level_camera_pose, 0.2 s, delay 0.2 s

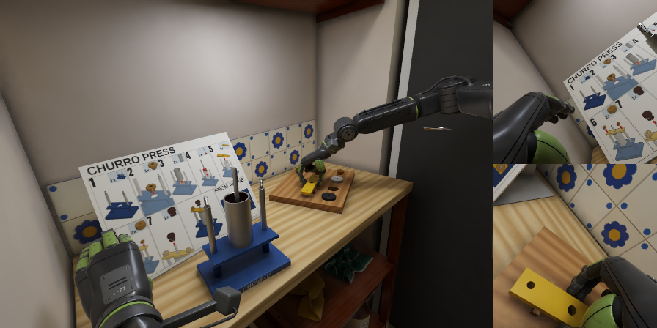R 209 357 783, -1 100 0, -86 -1 51, 36, tips 15 20 124, 23 71 125, 6 71 125, -10 40 66, -21 39 59. L -219 276 302, -45 64 63, 37 77 -52, 96, tips 15 12 123, 21 -106 124, 4 -106 125, -13 -107 122, -28 -104 102. Base. Camera 407, -3 32 95, 100 9 0
R552589446499600500414499551036t500500500i500500500m500500500r500500500l500500500 L445569326455564563537577448096t500500500i500500500m500500500r500500500l500500500 B500500500

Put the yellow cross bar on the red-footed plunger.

R552589446499600500414499551016t502520495i499491498m500491497r500500497l501500497
